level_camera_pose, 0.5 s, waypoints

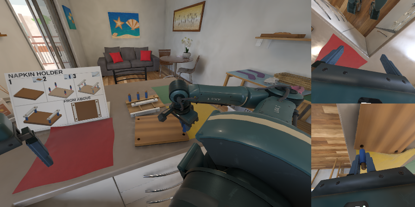R 136 362 374, 29 94 19, -56 1 83, 17. L -268 229 91, 0 100 0, -65 0 -76, 110. Base. Head -49 33. Camera 1333, 0 54 84, 100 0 0
R534591343529594519444501583017 L433557273500600500435500424110 B500500500 E500500

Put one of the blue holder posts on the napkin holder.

R534596344529594519444500583001
